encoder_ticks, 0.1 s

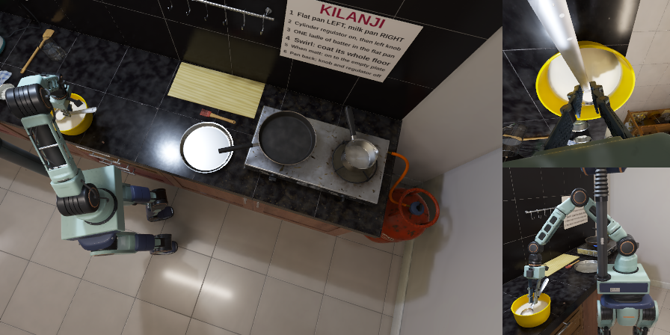R joints -88 38 15 103 15 33 -78, -139 513 922, -32 8 -95, -26 -97 0, 19. Torso joints 393. Base. Camera 595 -314 2244, 5 28 -96, 98 -18 0
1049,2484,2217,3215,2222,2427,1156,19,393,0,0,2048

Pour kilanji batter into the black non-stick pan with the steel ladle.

992,2504,2176,3194,2185,2431,1208,0,394,0,0,2048
